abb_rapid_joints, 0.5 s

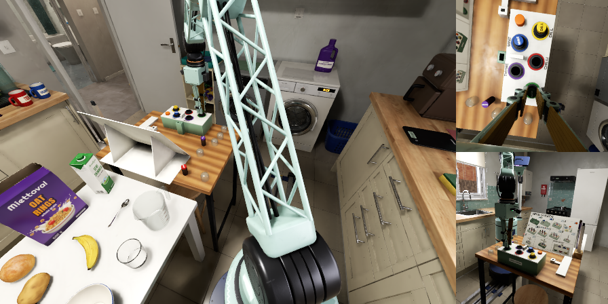R joints 26 42 84 0 55 -52, 815 -384 129, 0 1 -100, 42 -91 -1, 24. Torso joints 85. Base. Camera 39 152 659, 52 -51 -69, -70 -71 0
MoveAbsJ [26.2,42.0,83.8,0.4,54.5,-51.6], vmax, fine, tool0;
g_MoveTo 24.2;
Set_torso [84.9];
Set_base [0.0,0.0,0.0];

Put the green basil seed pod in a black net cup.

MoveAbsJ [26.2,42.3,84.3,0.4,53.5,-51.6], vmax, fine, tool0;
g_MoveTo 20.4;
Set_base [0.1,0.0,0.0];
